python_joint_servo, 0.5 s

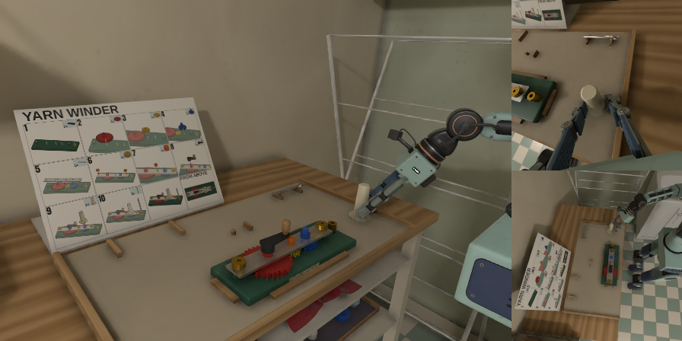R joints 111 97 78 133 81 -49 -6, 413 -161 48, 53 28 -80, 46 -89 -1, 45. Torso joints 422. Base. Camera -2 589 416, 70 -63 -34, -66 -75 4
arm.servo_j([1.945, 1.694, 1.356, 2.321, 1.406, -0.862, -0.107])
arm.gripper.move(0.045)
torso.move(0.422)
base.move(0.000, 0.000, 0.000)

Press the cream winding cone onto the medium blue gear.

arm.servo_j([1.928, 1.709, 1.337, 2.319, 1.355, -0.846, -0.073])
